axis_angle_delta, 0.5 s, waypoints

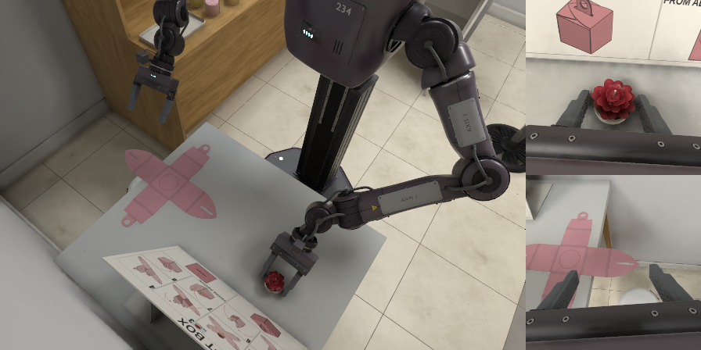R 467 -333 138, 72 18 -67, 24 -97 0, 96. L 564 243 18, 76 3 -64, 4 -100 0, 64. Base. Camera 801 341 938, -43 -31 -85, -65 76 6

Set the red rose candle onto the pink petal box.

right position: 0.1 0.0 0.0
left position: 0.0 0.0 0.0; rotation: -0.23 -0.97 -0.11 0.4; gripper: 5.4
base: 0.0 0.0 0.0
